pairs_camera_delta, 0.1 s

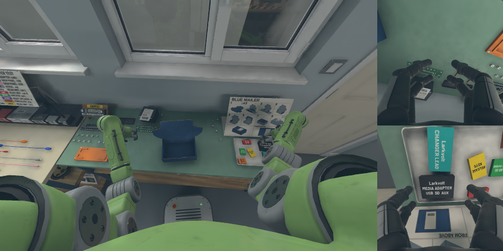R 552 114 853, 0 56 83, -100 -6 4, 107, tips 18 -62 147, 18 61 146, -18 62 147, -18 -61 146. L -376 77 812, -6 33 94, -97 20 -13, 38, tips 18 30 147, 18 -24 147, -18 -23 147, -18 23 147. Base. Camera 858, 0 -56 -83

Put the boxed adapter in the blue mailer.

R: position x=+0 y=+0 z=+0 grip=+1 thumb thumb_x=+0 thumb_y=+0 thumb_z=+0 index index_x=+0 index_y=+1 index_z=+0 middle middle_x=+0 middle_y=+1 middle_z=+0 ring ring_x=+0 ring_y=-1 ring_z=+0 | L: position x=+0 y=+0 z=+0 grip=-11 thumb thumb_x=+0 thumb_y=-3 thumb_z=-1 index index_x=+0 index_y=+8 index_z=-2 middle middle_x=+0 middle_y=+7 middle_z=-2 ring ring_x=+0 ring_y=-7 ring_z=-2 | base forward=+0 left=+0 turn_left=+0.0
